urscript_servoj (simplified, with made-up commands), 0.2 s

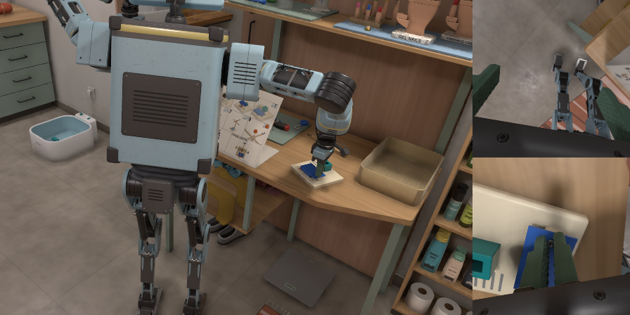R joints 90 133 -121 125 -108 49 112, 48 -563 52, 0 -1 -100, -90 45 -1, 8. L joints -13 135 39 119 -54 74 -130, 380 261 357, 0 0 -100, 0 -100 0, 110. Torso joints 485. Base. Camera -1281 -305 900, 85 4 -53, 10 -99 8
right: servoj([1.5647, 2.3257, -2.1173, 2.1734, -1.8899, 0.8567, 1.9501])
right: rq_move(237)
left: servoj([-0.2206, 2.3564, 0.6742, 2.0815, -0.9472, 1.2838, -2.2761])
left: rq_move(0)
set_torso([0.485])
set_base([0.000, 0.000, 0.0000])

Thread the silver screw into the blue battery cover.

right: servoj([1.5955, 2.3359, -2.1295, 2.1699, -1.8945, 0.8782, 2.2860])
right: rq_move(242)
left: servoj([-0.2183, 2.3568, 0.6752, 2.0808, -0.9464, 1.2851, -2.2761])
set_base([0.000, 0.000, 0.0003])
